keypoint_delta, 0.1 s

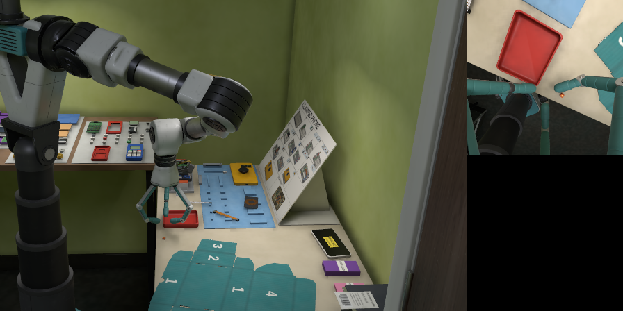R -161 861 1465, 0 100 1, 5 1 -100, 34, tips 0 -23 167, 20 12 167, -20 12 168. Base. Camera 1677, 2 39 92, 100 -4 0

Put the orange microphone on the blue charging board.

R500510471510500496490500506t500500500i500500500m500500499 B500500500
